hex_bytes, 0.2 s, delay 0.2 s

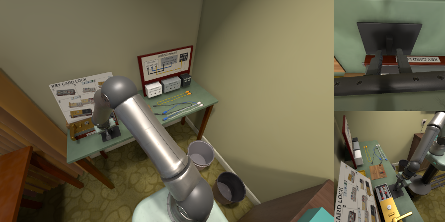R -389 700 497, -20 92 34, -83 2 -56, 28. Camera 1531, 0 72 70, 100 0 0

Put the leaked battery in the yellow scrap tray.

79B7E178F79786764ECE4
